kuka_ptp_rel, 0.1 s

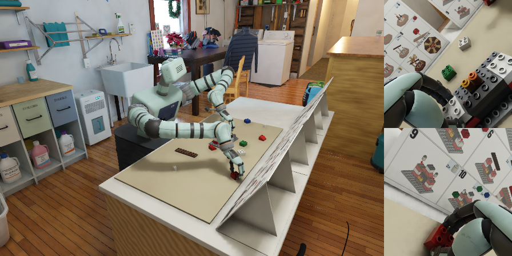R joints 109 59 -82 75 89 -84 95, 744 -248 828, 0 0 -100, 91 -41 0, 25, tips 13 19 104, 20 58 105, 5 57 105. L joints 133 64 -98 126 91 -78 114, 534 81 859, 0 -2 -100, -99 12 0, 25, tips 12 -20 104, 18 -58 105, 5 -58 104. Torso joints 82. Base. Camera 1092 -1085 1459, -52 75 -41, 83 56 -2

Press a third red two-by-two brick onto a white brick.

R: GRIP(10.8)
L: PTP_REL {A1 -0.31, A2 -0.02, A3 -0.11, A4 0.21, A5 -0.52, A6 0.06, A7 0.31}
L: GRIP(10.1)
